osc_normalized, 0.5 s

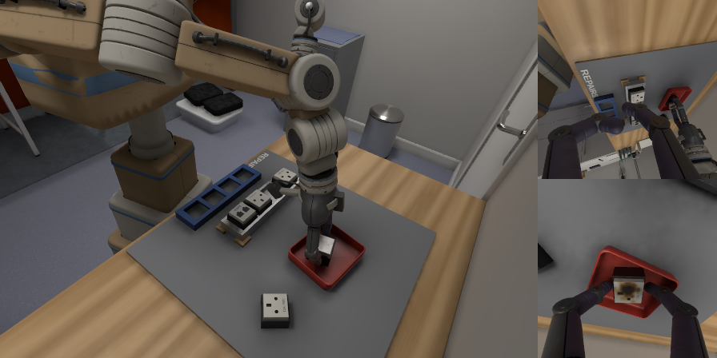R 574 -217 40, 21 0 -98, 1 100 0, 46, tips 0 -30 145, 0 33 147. L 423 26 139, 9 -48 -87, 94 -26 24, 0, tips 0 0 146, 0 -12 108. Base. Camera 585 -581 497, -25 71 -66, 93 37 6

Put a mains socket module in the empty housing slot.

[-0.001, -0.005, 0.175, 0.000, 0.002, -0.013, 0.14, 0.000, -0.007, 0.006, 0.000, 0.000, 0.000, 0.000, 0.000, 0.000, 0.000, 0.000, 0.000, 1.00, 0.000, 0.000, 0.000, 0.000, 0.000, 0.000, 0.000, 0.000, 0.000]
